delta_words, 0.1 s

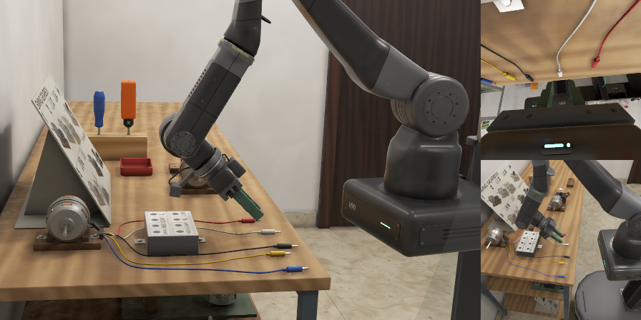R 47 432 1377, 70 71 10, -14 0 99, 30. Camera 484, 1 23 97, 100 -4 0

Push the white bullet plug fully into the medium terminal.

R right 10 down 13 away 1
